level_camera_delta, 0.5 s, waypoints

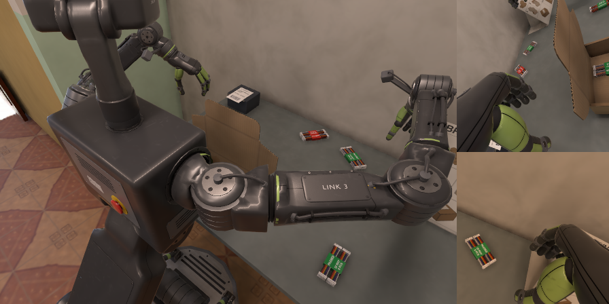R 505 507 616, -9 99 8, 77 2 64, 65, tips 15 7 124, 21 87 125, 4 87 125, -13 87 121, -27 90 109. L -123 493 813, 9 100 -1, -98 9 15, 62, tips 15 -8 125, 21 -85 126, 4 -85 125, -13 -86 122, -27 -88 109. Base. Camera 759, 0 70 72, 100 0 0

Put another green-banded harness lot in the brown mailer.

R497621596501542499502t500499500i500501500m500501500r500501500l500500500 L500500500i500499500m500500500r500500500l500500500 B500500500
